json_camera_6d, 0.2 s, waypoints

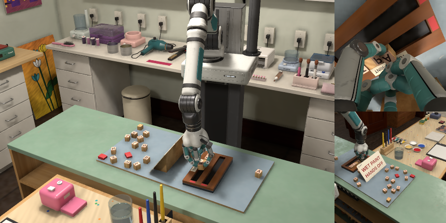R 124 198 1493, 16 90 40, -88 -5 47, 18, tips 0 -25 147, -14 4 119, 7 11 148, -7 11 148, 20 7 92. Base. Camera 927, -4 -89 -46
{"arm": {"position": [0.124, 0.198, 1.493], "rotation": [-0.444, 0.427, -0.788, -0.881, -0.047, 0.471], "gripper": 0.018, "thumb": [0.000, -0.025, 0.147], "index": [-0.014, 0.004, 0.119], "middle": [0.007, 0.011, 0.148], "ring": [-0.007, 0.011, 0.148], "little": [0.020, 0.007, 0.092]}, "base": [0.000, 0.000, 0.000]}

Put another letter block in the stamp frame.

{"arm": {"position": [0.121, 0.199, 1.495], "rotation": [-0.444, 0.423, -0.790, -0.883, -0.054, 0.467], "gripper": 0.003, "thumb": [0.000, -0.017, 0.144], "index": [-0.017, 0.005, 0.115], "middle": [0.005, 0.007, 0.145], "ring": [-0.005, 0.006, 0.145], "little": [0.020, 0.007, 0.093]}, "base": [0.000, 0.000, 0.000]}
